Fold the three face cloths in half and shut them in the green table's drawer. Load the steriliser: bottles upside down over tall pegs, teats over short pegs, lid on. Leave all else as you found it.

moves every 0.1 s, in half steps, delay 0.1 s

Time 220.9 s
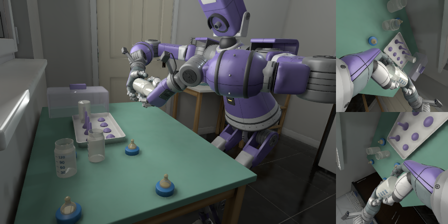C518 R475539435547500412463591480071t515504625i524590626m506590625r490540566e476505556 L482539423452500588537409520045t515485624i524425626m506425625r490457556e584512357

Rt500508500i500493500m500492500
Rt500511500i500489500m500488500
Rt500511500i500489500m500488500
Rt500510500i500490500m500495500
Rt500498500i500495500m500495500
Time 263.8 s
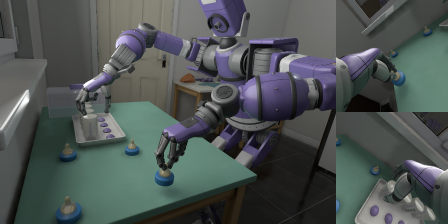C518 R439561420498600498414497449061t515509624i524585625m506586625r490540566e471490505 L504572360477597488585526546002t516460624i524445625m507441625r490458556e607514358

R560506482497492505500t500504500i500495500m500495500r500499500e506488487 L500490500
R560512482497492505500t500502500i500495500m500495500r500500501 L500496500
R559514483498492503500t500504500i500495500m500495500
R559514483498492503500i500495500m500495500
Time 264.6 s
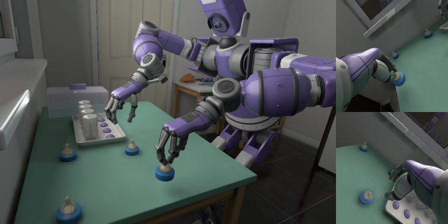C518 R464565412491599493422488439041t515518625i524574625m506574625r490540566e473489498 L504570360477597488585526546002t516460624i524445625m507441625r490458556e607513358

R539530487499494502500t500504500i500496500m500496500
R528532490499496502500t500505500m500497500
R519526493t500505499i500497499m500497499r500500499e498528489
Rt500511498i499494499m500494499r500500497e499518494
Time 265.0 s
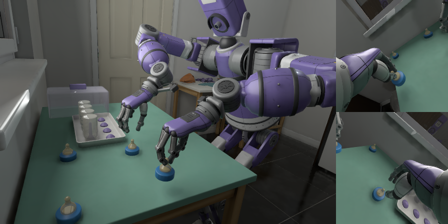C518 R473572409490599491424486436031t515523625i524569625m506569625r490540566e473494493 L504570360477597488585526546002t516460624i524445625m507441625r490458556e607513358

Rt500501500i500501500m500500501r500499500
Ri500502501m500502501r500500501
hold
hold
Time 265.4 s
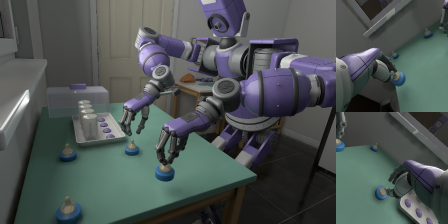C518 R474573408489599491424486436025t515527624i524567625m506567626r490540565e473496492 L504570360477597488585526546002t516460624i524445625m507441625r490458556e607513358

R500512500
R500522500i500499500m500499500
R500526500
R500526500t500501500
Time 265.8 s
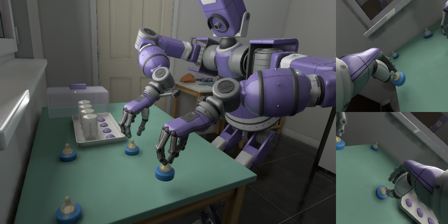C518 R474575408489599491425486436028t515526624i524568626m506568626r490540566e473497492 L504570360477597488585526546002t516460624i524445625m507441625r490458556e607513358

R500524500t500505499i500497499m500498499r500500499
R500520500t500501500i500499500m500499500r500500501
R500514500r500500501
R500506500
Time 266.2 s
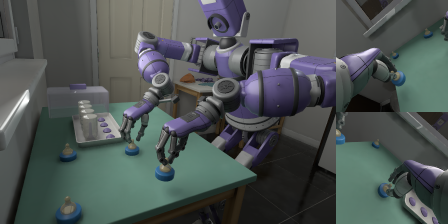C518 R474581408490599491424486436023t515529624i524566625m506566625r490540566e473501491 L504570360477597488585526546002t516460624i524445625m507441625r490458556e607513358

Lt500491497m499507497r500499500
Rr500500499
Rt500505500i500495500m500494500
hold
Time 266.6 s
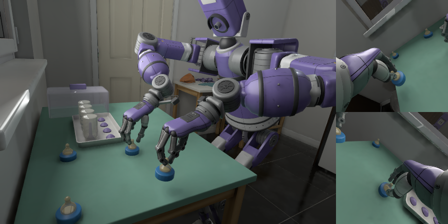C518 R474581408489599491424486436025t515527624i524567626m506567626r490540567e473502491 L504570360477597488585526546002t515460624i524445625m506442625r490457556e607513358

Ri500494500m500494500
Rt500504500i500494500m500494500
Rt500504500i500494500m500494500
Rt500504500i500494500m500494500
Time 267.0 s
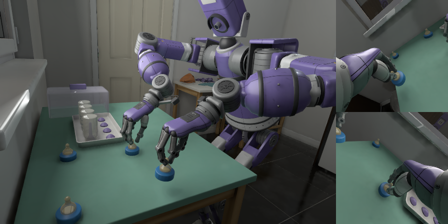C518 R474581408489599491424486436012t515532624i524560626m506559626r490540566e473502491 L504570360477597488585526546001t515461624i524446625m506442625r490457556e607513358

Rt500504500i500494500m500494500
Rt500501500i500496500m500498499
Rt500505498i499497498m500497497
Rt501510497i499497498m499496497r500500497
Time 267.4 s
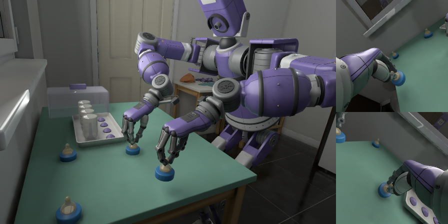C518 R474581408489599491424486436005t515534625i524554626m507554626r490540566e473502491 L504570360477597488585526546001t515461624i524446625m506442625r490457556e607513358

Rt501509497m500497498
Rr500500497
Rt500507498r500500497
Rt500506498
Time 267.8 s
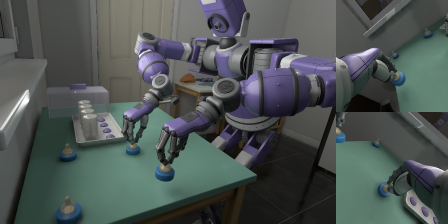C518 R474581408489599491424486436003t516536624i524555626m507554625r490540563e473502491 L504570360477597488585526546001t515461624i524446625m506442625r490457556e607513358

Rr500500497
hold
Rm499497499r500501497
R500496500
R500490500
